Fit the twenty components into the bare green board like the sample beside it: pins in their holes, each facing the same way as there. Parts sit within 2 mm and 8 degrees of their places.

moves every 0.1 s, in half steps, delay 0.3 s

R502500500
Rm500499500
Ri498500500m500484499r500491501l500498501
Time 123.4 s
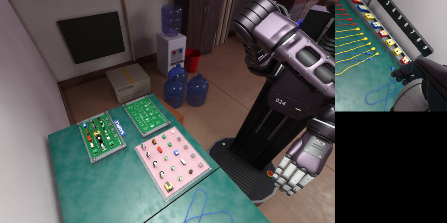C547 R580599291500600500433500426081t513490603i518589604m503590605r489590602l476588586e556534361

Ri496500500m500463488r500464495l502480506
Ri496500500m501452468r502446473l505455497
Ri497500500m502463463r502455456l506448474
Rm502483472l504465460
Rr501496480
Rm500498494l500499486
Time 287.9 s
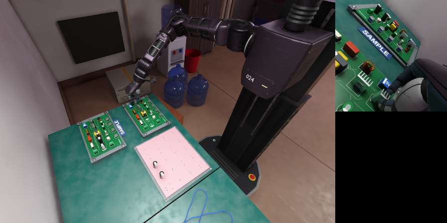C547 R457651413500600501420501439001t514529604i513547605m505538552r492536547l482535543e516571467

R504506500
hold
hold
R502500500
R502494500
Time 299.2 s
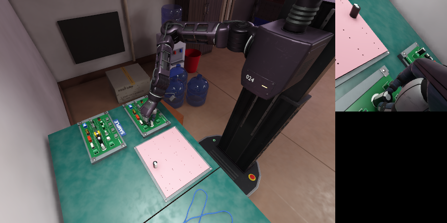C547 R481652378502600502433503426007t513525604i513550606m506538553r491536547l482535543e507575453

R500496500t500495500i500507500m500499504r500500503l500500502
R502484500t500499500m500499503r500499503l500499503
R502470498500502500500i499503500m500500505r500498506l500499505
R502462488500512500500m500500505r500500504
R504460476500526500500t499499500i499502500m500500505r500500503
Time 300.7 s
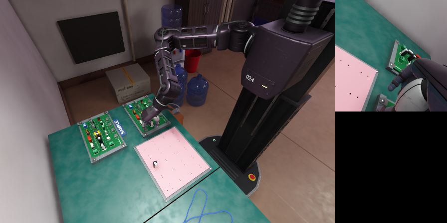C547 R484642357502600501405502469018t513519604i512561606m505536562r492534556l482533550e498577427

R511498444500538500500e504450388
R509498446500538502500e512452394
R509498446502536502500e520464398
R509498446502536502500
R511498444500536502500
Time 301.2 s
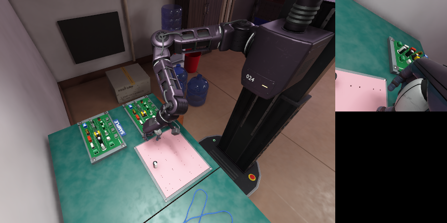C547 R487642343502600500400502502018t513519604i512561606m505536562r492534556l482532550e498567400

R511502446500536502500
R511506450500534500500
R511510456500530500500
R506508474500518502500
hold
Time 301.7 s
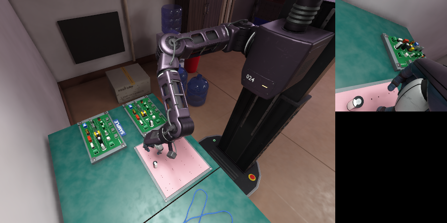C547 R488642329500600500406500535018t513519604i512561606m505536562r492534556l482532550e507564377

hold
R502498502500500500500e502492496
hold
hold
hold
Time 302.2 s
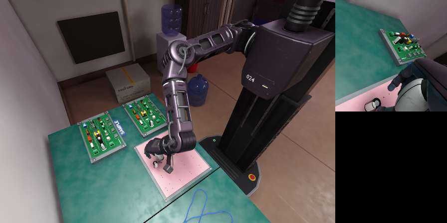C547 R489644325500600500411500545018t513519604i512561606m505536562r492534556l482532550e510565372

R502516500
R504534500
R504540500
R502534500t500505500i500493500
R502524500
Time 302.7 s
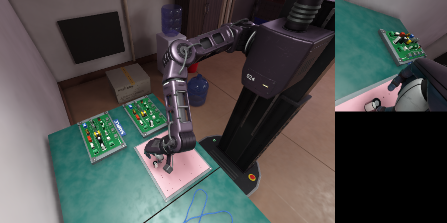C547 R489646325500600500411500545018t513519604i512561606m505536562r492534556l482532550e511567371

R502512500t500505500i501492499
Rt500504500i501492499
Rt500504500i501493500
Rt500499500i500498500
Rt500504498i500496498r500500499l500500499
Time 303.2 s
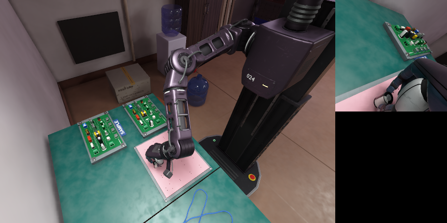C547 R490653325500600500411500545009t513523604i513553605m505536562r492534556l482532550e512571370

Rt501510497i501492496m501500498r500500497l501500498
R504496500t501512497i501492497
R502482500m500500497l501501498
R502468500500498500500i501491497m500500497r500500498l501500498
R502460500500488500500r500500498
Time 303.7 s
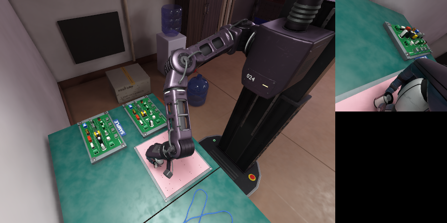C547 R490653325500600500411500545007t513524604i513550605m505537561r492534554l482533549e512571370

R502458502500478500500m500500497r500500498l500500498
R500466508500470500500
R498474514500464500500m500500497r500500498l500500498e481460534
R498480520500462500500e481460538
R498482524500462500500e481464542
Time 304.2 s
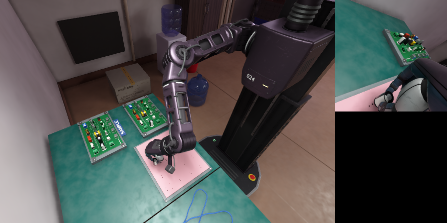C547 R490645325500600500406500535006t513525604i513551605m505537557r492534551l483533546e509563375

R498486526500462500500m500500498r500501498l500501498e481470544
R498490526500460500500
R498492526500462500500e479490554
R497494528500462498500e477504562
R495494528500462498500m500501499r500501499l500501499e477510570
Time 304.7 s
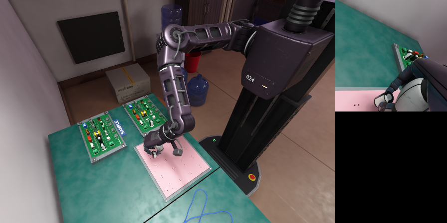C547 R488640331500600500400500502006t513525604i513551605m506537554r492534549l482533544e504555385

R495496528500462500500e481512568
R498498526500462500500e483520572
R500500526500462500500e487518570
R497500528500462500500e491516568
R497500528500462500500e495518568
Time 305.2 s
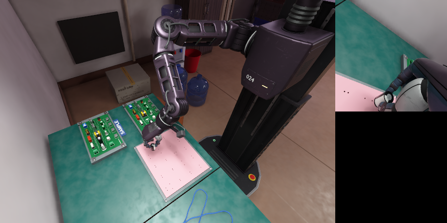C547 R487639338500600500405500467007t513525604i513551605m506538553r492535547l482535543e498557402

R495498528498462500500e497516570
R495498528498462500500e501516568
R495498528500460500500e503510564
R498500526500460500500e505512556
R496496526500462500500e507508552
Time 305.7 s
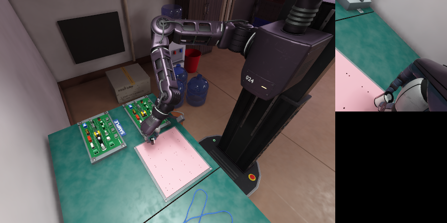C547 R485639345500600500422500437007t513525604i513551605m506538553r492535547l482535543e497561420

R497502528500462500500e507504544
R497498528500462500500
R497498528500462500500e507494532
R498500526500462500500e507496528
R495500528500460500500e508494526
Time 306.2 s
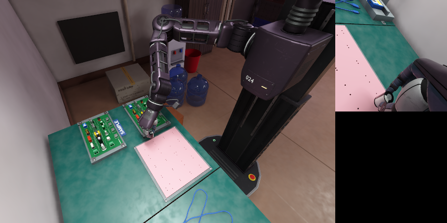C547 R484639352501600500448500414007t513525604i513551605m506538553r492535547l482535543e498562432

R493498528500460502500e506490518
R495498528500462502500e506504520
R498498526500462500500
R498500526500460500500
R498500526500460500500
